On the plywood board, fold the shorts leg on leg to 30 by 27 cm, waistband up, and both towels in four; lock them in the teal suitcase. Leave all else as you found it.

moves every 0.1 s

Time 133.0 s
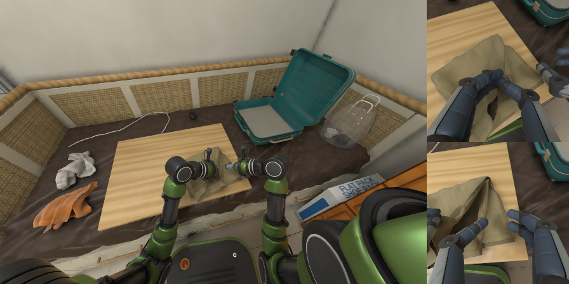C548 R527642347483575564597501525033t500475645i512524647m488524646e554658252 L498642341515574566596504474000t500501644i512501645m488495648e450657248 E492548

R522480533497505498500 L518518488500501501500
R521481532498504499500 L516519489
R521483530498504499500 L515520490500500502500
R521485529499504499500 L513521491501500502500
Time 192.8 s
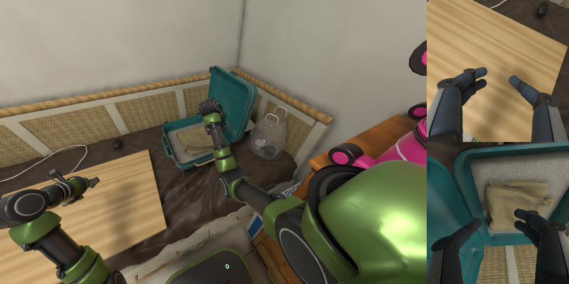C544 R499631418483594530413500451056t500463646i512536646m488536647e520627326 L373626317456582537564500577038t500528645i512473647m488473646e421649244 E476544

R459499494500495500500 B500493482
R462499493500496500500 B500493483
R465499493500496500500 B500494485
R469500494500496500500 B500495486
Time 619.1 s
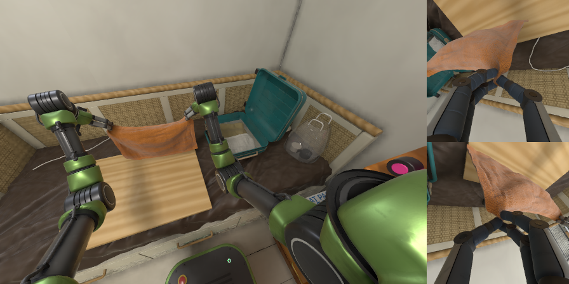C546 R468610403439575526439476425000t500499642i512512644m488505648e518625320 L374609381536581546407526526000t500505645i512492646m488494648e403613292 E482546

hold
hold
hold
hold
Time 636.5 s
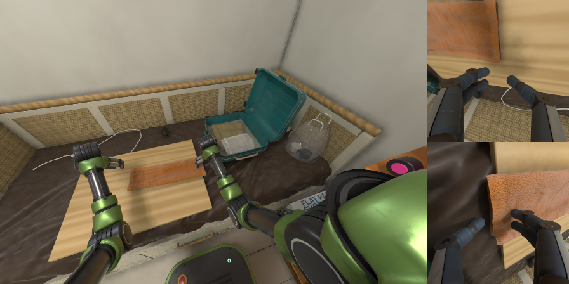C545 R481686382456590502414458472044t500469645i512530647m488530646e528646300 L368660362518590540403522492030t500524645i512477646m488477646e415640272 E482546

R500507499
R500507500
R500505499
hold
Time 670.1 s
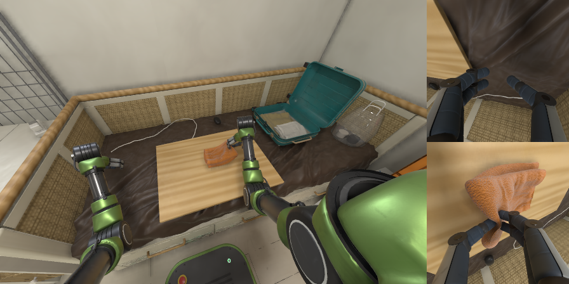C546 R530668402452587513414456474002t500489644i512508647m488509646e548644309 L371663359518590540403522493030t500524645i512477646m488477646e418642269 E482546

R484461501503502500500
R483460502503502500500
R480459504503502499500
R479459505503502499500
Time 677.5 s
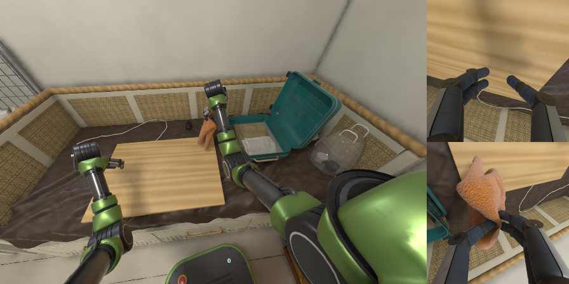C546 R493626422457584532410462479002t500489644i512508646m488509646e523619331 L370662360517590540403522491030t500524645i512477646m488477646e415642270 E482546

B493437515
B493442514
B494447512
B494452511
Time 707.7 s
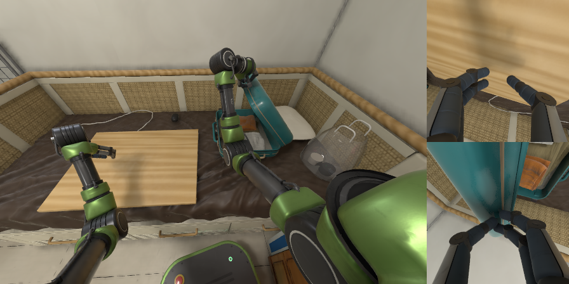C546 R544578421534572560412547494000t500491644i512511646m488498644e527612334 L372642357518590540403522492030t500524645i512477646m488477646e415637275 E482546

R477521497500500491500
R478520497500500491500
R479519497500500492500
R480518497500500493500
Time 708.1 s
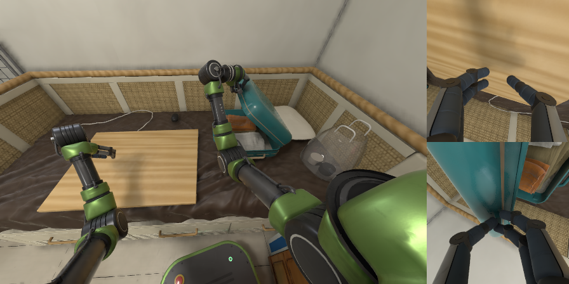C546 R537583421540569560416554494000t500491644i512511647m488498644e522616329 L372642356518590540403522492030t500524645i512477646m488477646e415637275 E482546

R482516497500500493500
R483515497500500494500
R484514497500500494500
R486513497500500495500
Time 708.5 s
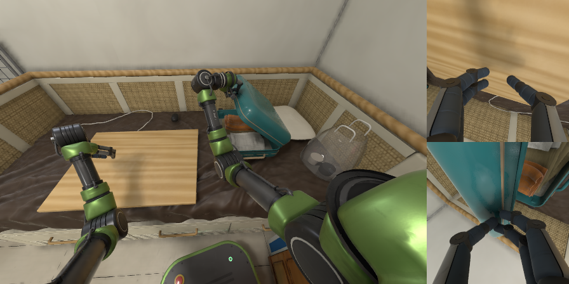C546 R530589420546565560421561494000t500492644i512512647m488498644e519619326 L372642356518590540403522492030t500524645i512477646m488477646e415637275 E482546

R488513497501500495500t500510495i500485494
R491511497501500496500
R495507498
hold
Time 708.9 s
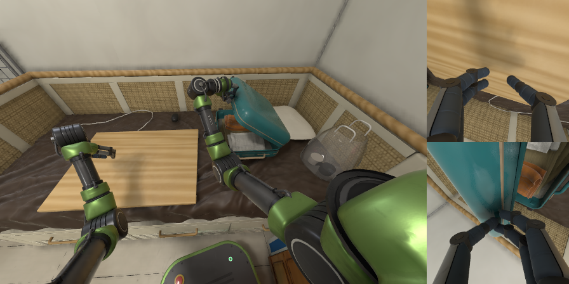C546 R527593420549562561424564495000t500492644i512511647m488498644e517622323 L372642356518590540403522492030t500524645i512477646m488477646e415637275 E482546

hold
hold
hold
R499503498500500499500
R496506498500500497500
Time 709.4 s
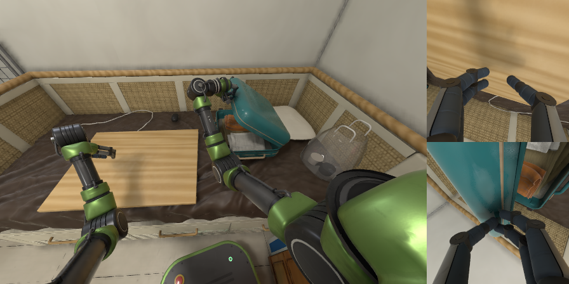C546 R527593420549562561424565495000t500492644i512511647m488498644e517622323 L372642356518590540403522492030t500524645i512477646m488477646e415637275 E482546

R493511498500500496500
R491514498500500495500
R490517498500500495500t500509496i500484493
R489519498500500494500
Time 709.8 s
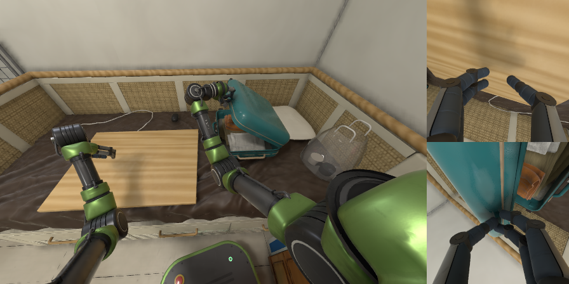C546 R524597419552559561427569495000t500492643i512511647m488498644e516624321 L372642356518590540403522492030t500524645i512477646m488477646e415637275 E482546

R489521498500500493500
R490524498500500492500
R491526498500500492500
R491528498500501492500
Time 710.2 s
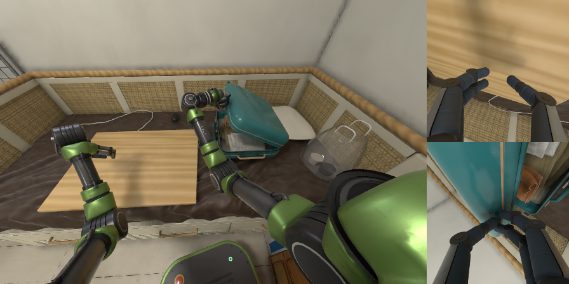C546 R520603419556555562432573495000t500492643i512511647m488498644e515627318 L372642356518590540403522492030t500524645i512477646m488477646e415637275 E482546

R491529498500501492500
R491531498500501491500
R491531498500500491500
R492531499501500491500
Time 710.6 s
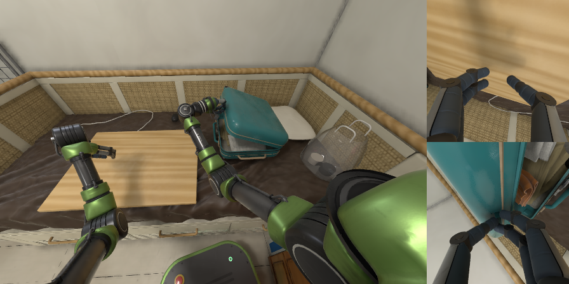C546 R516613419562549562440580496000t500492643i512512647m488498644e514629315 L372642357518590540403522492030t500524645i512477646m488477646e415638275 E482546

R492531499501500491500
R492531499500500491500
R493530499500500491500
R493528500500500492500
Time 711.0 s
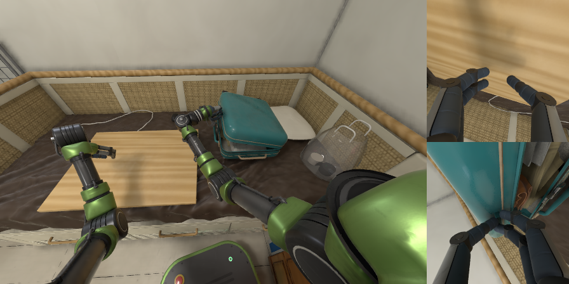C546 R512622418566542562449586497000t500492643i512512647m488498644e513631312 L372642357518590540403522492030t500524645i512477646m488477646e415638275 E482546

R494526500501500493500
R495525500500500493500t500508497i500483492
R496522500500500494500
R496520500500500494500
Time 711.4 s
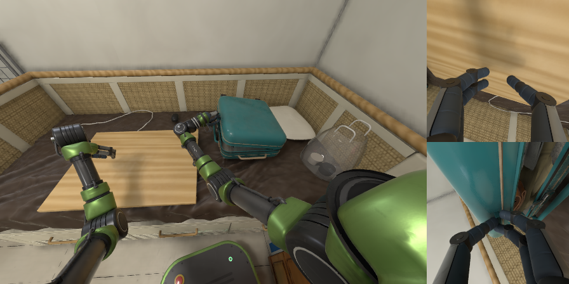C546 R509631418569536562456590497000t500492644i512511647m488498644e512631312 L372642357518590540403522492030t500524645i512477646m488477646e415637275 E482546

R497518500501500495500
R498515500501500495500
R499510500
hold
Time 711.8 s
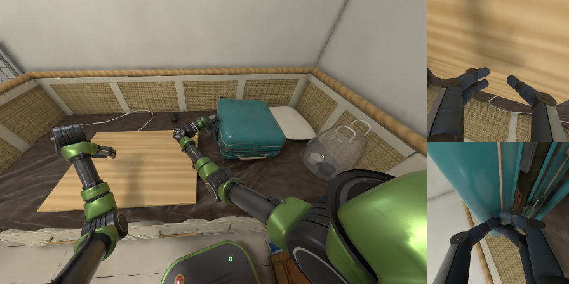C546 R508636418571532563461592498000t500492644i512511647m488498644e511630312 L372642356518590540403522492030t500524645i512477646m488477646e415637275 E482546

hold
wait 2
R501499500
R501501500
R501502500500500499500
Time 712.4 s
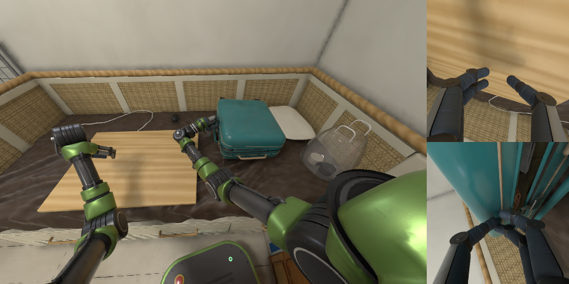C546 R508637418571531563462592498000t500492644i512511647m488498644e511630312 L372642356518590540403522492030t500524645i512477646m488477646e415637275 E482546

R500504500
R500505500500500498500
R500506500500500498500
R500506500500500498500
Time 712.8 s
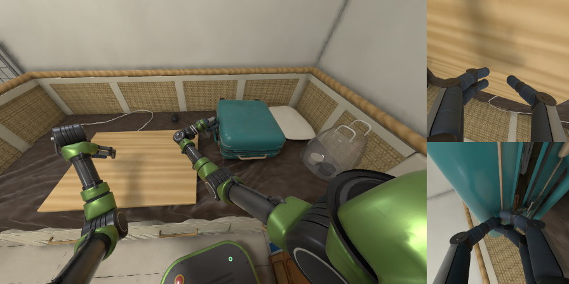C546 R507639418572530563464593498000t500492644i512511647m488498644e511629312 L372642357518590540403522492030t500524645i512477646m488477646e415637275 E482546

R500506500500500498500
R500506500500500498500
R500506500500500498500t500508497i500482491
R500505500500500498500
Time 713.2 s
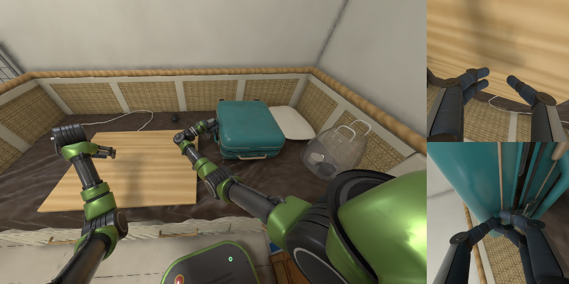C546 R507641418573528563466594498000t500492644i512511647m488498644e510628313 L372642356518590540403522492030t500524645i512477646m488477646e415637275 E482546

R500504500500500498500
R501504500
R501502500
hold
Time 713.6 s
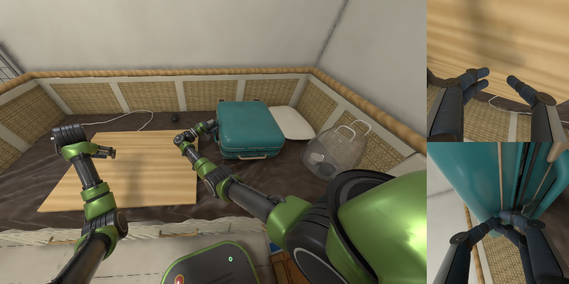C546 R507643418573526563468595498000t500492644i512511647m488498644e509627314 L372642356518590540403522492030t500524645i512477646m488477646e415637275 E482546

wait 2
R501499500
R501500500
R501501500
R501501500
R502501500
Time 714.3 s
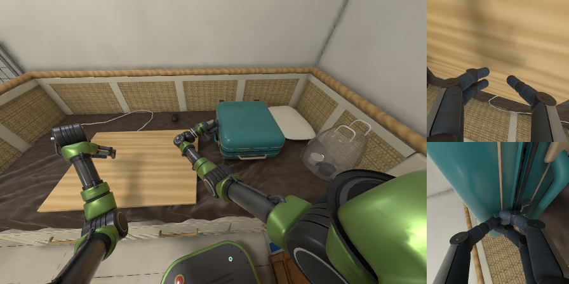C546 R506644418573526563468595498000t500492644i512511647m488498644e509627314 L372642356518590540403522492030t500524645i512477646m488477646e415637275 E482546

R502501500
R502502500
R502502500
hold
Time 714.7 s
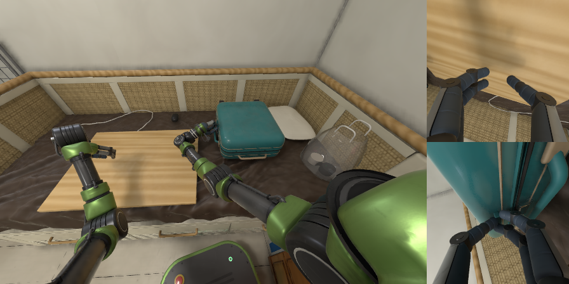C546 R506645418573526563468595498000t500492644i512511647m488498644e509626314 L372642356518590540403522492030t500524645i512477646m488477646e415637275 E482546

R502500500
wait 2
Rt500507498
R501498500t500503499i500491496m500497499
Rt500499500i500501500m500501500
R501498499t500498500i500502500m500502500
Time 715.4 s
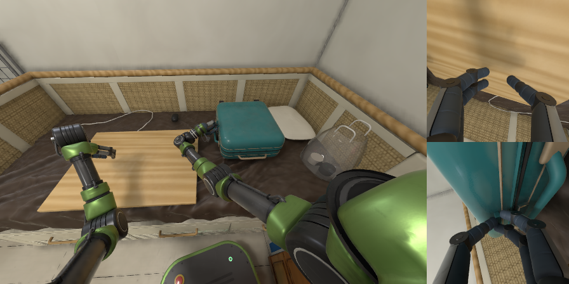C546 R506645418573526563468595498000t500491644i512513647m488499644e509626314 L372642357518590540403522492030t500524645i512477646m488477646e415637275 E482546

R500498499t500497500i500503500m500503500
R498498498t500496500i500503500m500504500
R496498497i500503499m500511501
R495498496t500497501i500502499m500512502
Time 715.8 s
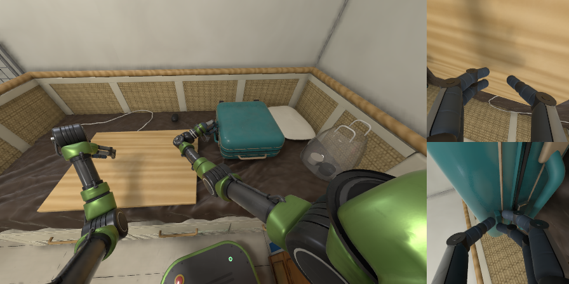C546 R506645418573527563468595498005t500487644i512516647m488503644e508626314 L372642356518590540403522492030t500524645i512477646m488477646e415637275 E482546

R495499495t500498501i500500499m500510502
R494499493t500498501i500499500m500506502
R492499492m500504501
R491499491
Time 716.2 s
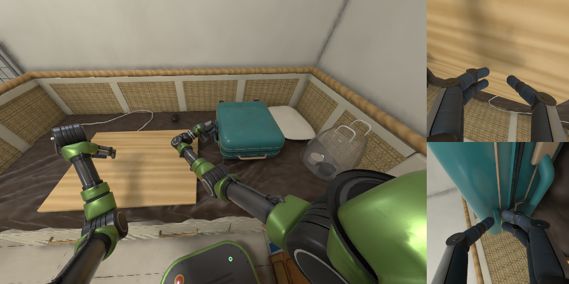C546 R503645416573527563468595498012t500485645i512516647m488513646e507626314 L372642356518590540403522492030t500524645i512477646m488477646e415638275 E482546

R490499491t500499500
R493499493
hold
hold
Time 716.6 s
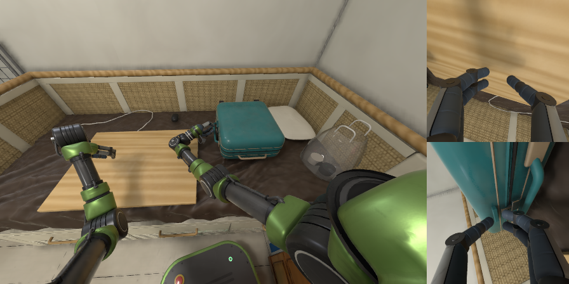C546 R500645414573527563468595498014t500484645i512515647m488515646e506626313 L372642357518590540403522492030t500524645i512477646m488477646e415637275 E482546

hold
R501499499
hold
R500498499499499500500t500491500i500509500m500509500
R499497499497497500500t500482500i500517500m500517500
R498496499494495500500t500475500i500524500m500524500
R497495499492494500500t500473500i500527500m500528500
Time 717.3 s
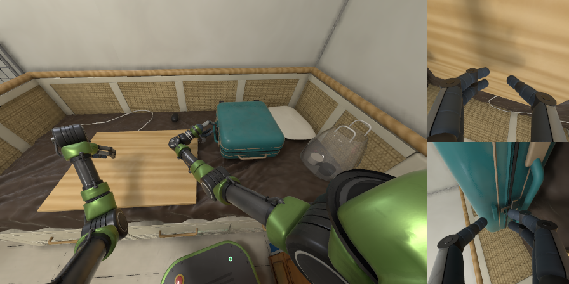C546 R500644414572528563468594494043t500469645i512529647m488529647e507628311 L372642356518590540403522492030t500524645i512477646m488477646e415638275 E482546

R496494500491493500500t500480500i500521500m500522500
R496494500490492500500t500488500
R496494500489491501500
R497494500488490501500m500502500
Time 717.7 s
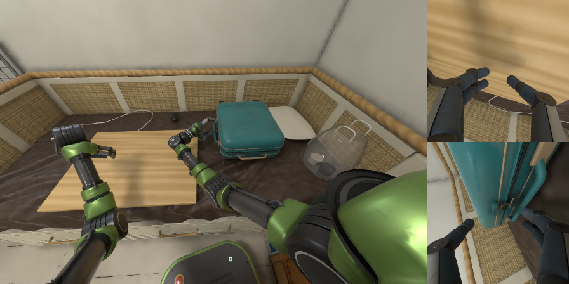C546 R498643414567536566469593481083t500449646i512549647m488550647e510633307 L372642357518590540403522492030t500524645i512477646m488477646e415637275 E482546

R497495501487490501500
R498496502487489500500
R499496502486489500500
R500497502486488500500
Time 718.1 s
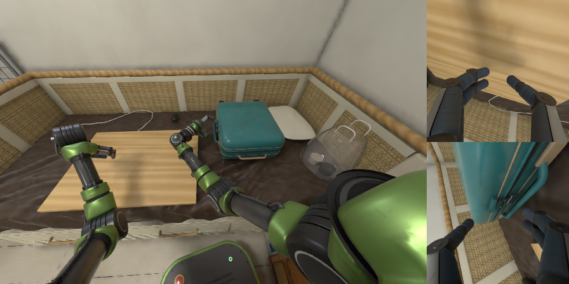C546 R497642415559546567471589464084t500449646i512550647m488551647e513638304 L372642357518590540403522492030t500524645i512477646m488477646e415637275 E482546

R501497503485488501500
R502498503485488501500
R503498504485488501500
R504499505485488501500
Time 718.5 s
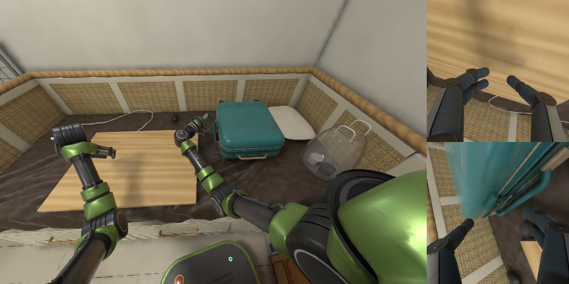C546 R497642416550558565476581446084t500449646i512550647m488551647e516640302 L372642357518590540403522492030t500524645i512477646m488477646e415637275 E482546

R505501506485488501500
R507501507485488501500
R507502507485488501500
R508502507486488501500
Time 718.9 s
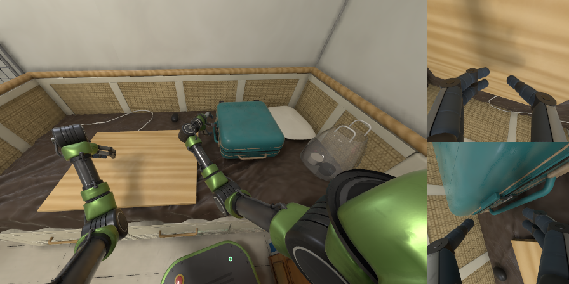C546 R498643418541569560484570431084t500449646i512550647m488551647e519641303 L372642357518590540403522492030t500524645i512477646m488477646e415637275 E482546

R507503507486488501500
R508504506487489501500
R507505505488490501500
R507506503490492501500
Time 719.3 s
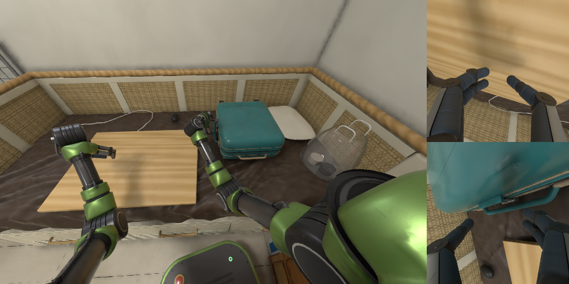C546 R500644420534577554492560420084t500449646i512550647m488551647e522641306 L372642357518590540403522492030t500524645i512477646m488477646e415637275 E482546

R506508502491493501500
R506510501493494500500
R506512501494495500500
R505512501494496500500
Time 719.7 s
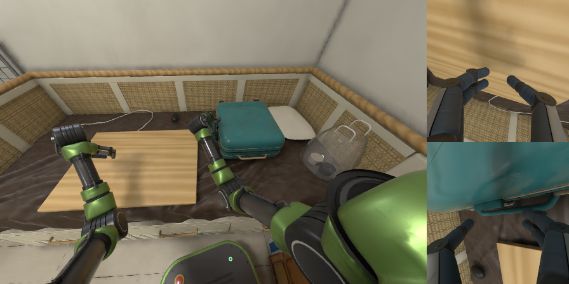C546 R502647421530582549498552415084t500449646i512550647m488551647e524641307 L372642357518590540403522492030t500524645i512477646m488477646e415637275 E482546

R504510500495497500500
hold
hold
hold
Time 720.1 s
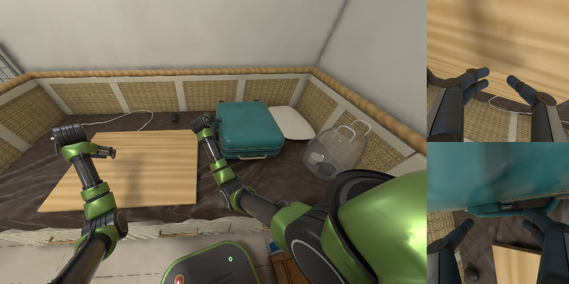C546 R503651421528584546501547412084t500449646i512550647m488551647e525641307 L372642356518590540403522492030t500524645i512477646m488477646e415637275 E482546

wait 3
R501500500
hold
R502500501
hold
R501499500
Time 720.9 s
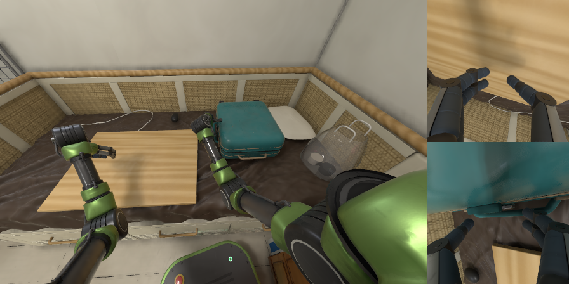C546 R503651421528584546501547412084t500449646i512550647m488551647e525641308 L372642357518590540403522492030t500524645i512477646m488477646e415637275 E482546

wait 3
R502499500
R503500501
R504500502
R504500502
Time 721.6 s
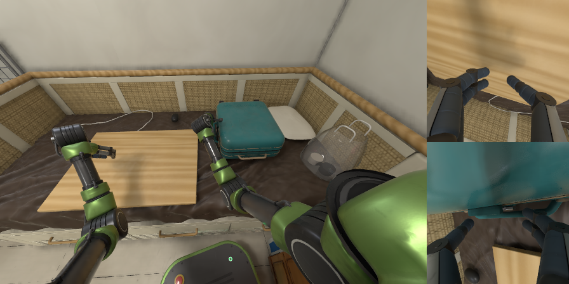C546 R504651422528584546501547412084t500449646i512550647m488551647e525641308 L372642357518590540403522492030t500524645i512477646m488477646e415637275 E482546

R504499501
R504499501
R504499501
hold
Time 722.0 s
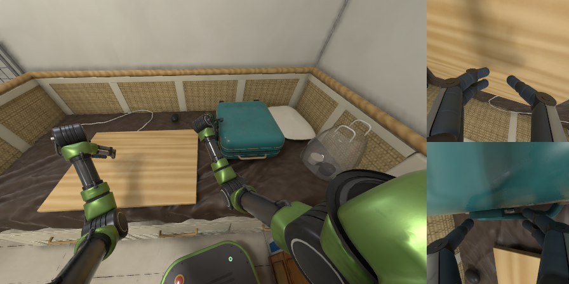C546 R505651422528584546501547412084t500449646i512550647m488551647e525641308 L372642357518590540403522492030t500524645i512477646m488477646e415637275 E482546

hold
hold
R501499500
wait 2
R501500500
R501500501
R501499502
